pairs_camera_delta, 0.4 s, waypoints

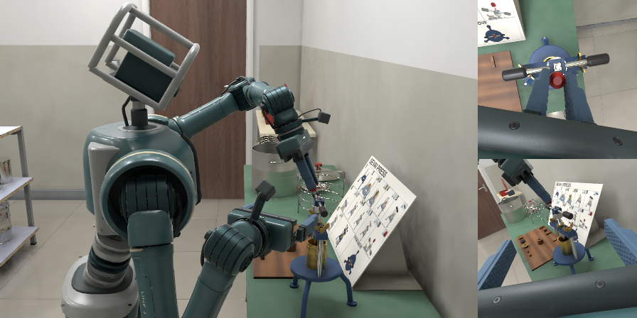R 84 105 899, 47 -16 87, 88 15 -45, 110. L 173 55 1128, 39 92 8, -37 23 -90, 19. Base. Camera 655, 0 -97 -26

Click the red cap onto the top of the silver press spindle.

R: position x=+0 y=+0 z=+0 | L: position x=+5 y=+3 z=-1 grip=-19 | base forward=+0 left=+0 turn_left=+0.0
